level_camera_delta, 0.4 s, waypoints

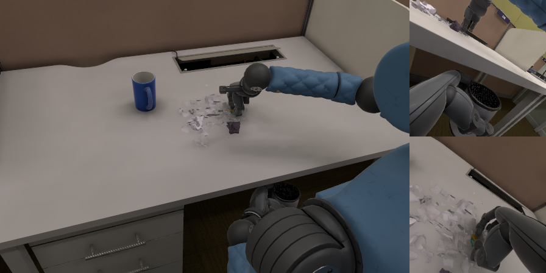R 133 683 881, -1 100 0, -12 0 99, 0, tips 18 34 106, 25 56 107, 6 44 68, -13 41 60. L 270 783 615, 88 38 29, 32 0 -95, 69, tips 17 -1 124, 27 -89 126, 6 -84 125, -16 -84 121. Camera 1449, 3 67 74, 100 -5 0

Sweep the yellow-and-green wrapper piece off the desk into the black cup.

R511467501t499504502i500497502m500500507r500500507 L500500500500500500485t500489501i501501500m500510499r500501500
